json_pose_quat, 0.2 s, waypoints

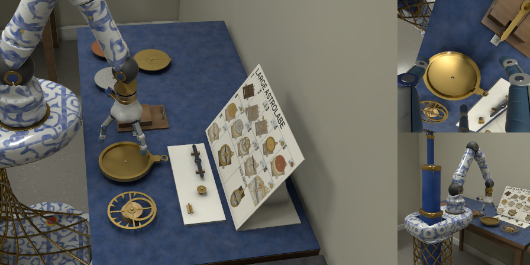R 362 -81 88, 0 0 -100, 100 1 0, 142, tips 0 -79 147, 70 40 147, -70 40 146. Base. Camera 265 -1357 1266, 18 72 -67, 98 -19 6
{"arm": {"position": [0.362, -0.081, 0.088], "rotation": [0.001, -0.702, -0.712, -0.002], "gripper": 0.142, "thumb": [0.000, -0.079, 0.147], "index": [0.070, 0.040, 0.147], "middle": [-0.070, 0.040, 0.146]}, "base": [0.000, 0.000, 0.000]}

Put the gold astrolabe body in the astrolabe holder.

{"arm": {"position": [0.352, -0.127, 0.067], "rotation": [-0.001, -0.703, -0.712, 0.002], "thumb": [0.000, -0.082, 0.146], "index": [0.071, 0.041, 0.146], "middle": [-0.071, 0.041, 0.146]}}
